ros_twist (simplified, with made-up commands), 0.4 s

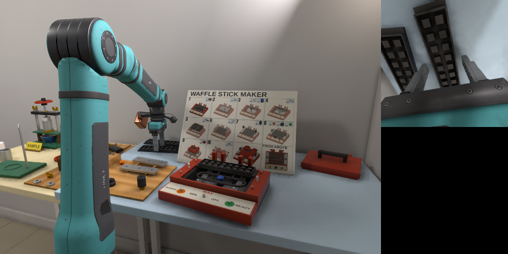R 685 -3 17, 0 0 -100, -100 7 0, 70. Camera -349 -310 368, 96 14 -24, 14 -99 -2

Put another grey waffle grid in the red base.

twist: {linear: {x: 0.000, y: -0.001, z: 0.006}, angular: {x: 0.00, y: 0.00, z: 0.00}}
gripper: {position: 0.026}
